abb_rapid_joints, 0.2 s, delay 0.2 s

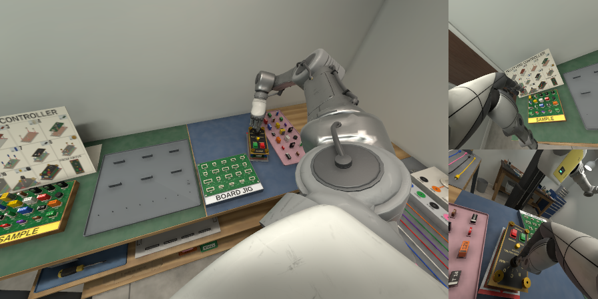R joints 68 72 -122 44 -23 93 19, 498 -584 85, -3 5 -100, -56 83 6, 0, tips 17 44 134, 19 53 135, 7 48 69, -11 46 61. L joints 51 73 -17 126 73 -99 54, 577 348 417, 0 0 -100, -100 0 0, 104, tips 9 10 133, 25 -112 135, 6 -113 135, -11 -113 131. Torso joints 827. Base. Head -39 48. Camera 111 -46 644, 51 -42 -75, -63 -77 0
T_ROB_R: MoveAbsJ [67.8,72.3,-122.0,43.6,-23.0,93.2,18.7], vmax, fine, tool0;
T_ROB_R: g_MoveTo 0.0;
T_ROB_R: Set_thumb [17.5,44.0,133.9];
T_ROB_R: Set_index [19.1,53.2,135.1];
T_ROB_R: Set_middle [7.2,47.9,69.4];
T_ROB_R: Set_ring [-10.7,46.4,61.5];
T_ROB_L: MoveAbsJ [51.3,73.3,-16.6,126.4,72.5,-99.0,53.9], vmax, fine, tool0;
T_ROB_L: g_MoveTo 103.7;
T_ROB_L: Set_thumb [8.8,9.9,133.1];
T_ROB_L: Set_index [24.9,-112.5,134.8];
T_ROB_L: Set_middle [6.5,-112.6,135.3];
T_ROB_L: Set_ring [-11.4,-113.3,131.3];
Set_torso [826.7];
Set_base [0.0,0.0,0.0];
Set_head [-39.3,48.3];

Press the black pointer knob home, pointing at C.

T_ROB_R: MoveAbsJ [68.6,73.7,-121.6,45.9,-23.8,93.1,19.1], vmax, fine, tool0;
T_ROB_R: g_MoveTo 10.9;
T_ROB_R: Set_thumb [15.0,29.2,134.1];
T_ROB_R: Set_index [16.1,71.0,135.3];
T_ROB_R: Set_middle [6.7,46.2,80.2];
T_ROB_R: Set_ring [-10.6,42.8,70.9];
T_ROB_L: MoveAbsJ [51.3,73.6,-16.2,126.7,72.9,-99.1,54.0], vmax, fine, tool0;
Set_torso [825.8];
Set_base [0.0,0.1,0.0];
Set_head [-39.2,48.3];
